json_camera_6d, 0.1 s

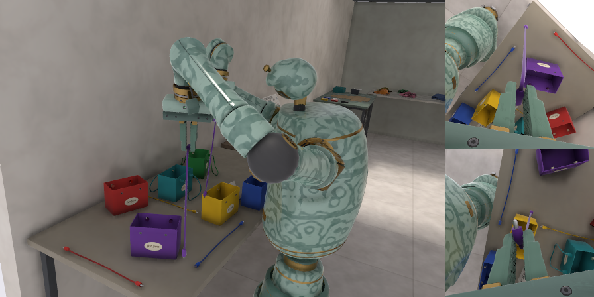R -24 -105 1127, -6 98 17, -100 -7 2, 11. L -83 -8 819, -5 89 46, -100 -6 2, 11. Base. Camera 688, 6 -95 -31
{"right": {"position": [-0.024, -0.105, 1.127], "rotation": [-0.028, 0.165, -0.986, -0.998, -0.067, 0.017], "gripper": 0.011}, "left": {"position": [-0.083, -0.008, 0.819], "rotation": [-0.046, 0.461, -0.886, -0.998, -0.062, 0.019], "gripper": 0.011}, "base": [0.000, 0.000, 0.000]}

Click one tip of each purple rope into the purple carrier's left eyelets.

{"right": {"position": [-0.024, -0.105, 1.127], "rotation": [-0.028, 0.165, -0.986, -0.998, -0.067, 0.017], "gripper": 0.000}, "left": {"position": [-0.083, -0.008, 0.819], "rotation": [-0.046, 0.461, -0.886, -0.998, -0.062, 0.019], "gripper": 0.000}, "base": [0.000, 0.000, 0.000]}
